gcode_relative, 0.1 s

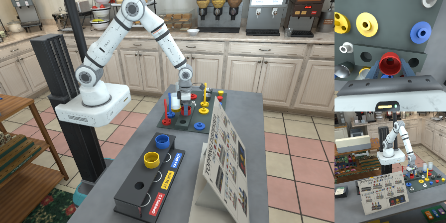R 535 135 60, -1 0 -100, 27 -96 -1, 56. Base. Camera 799 -819 690, -31 78 -54, 94 33 -6

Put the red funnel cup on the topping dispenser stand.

G91 G1 X0.1 Y-1.7 Z19.7 A0.0 B0.0 C0.0 S51.5
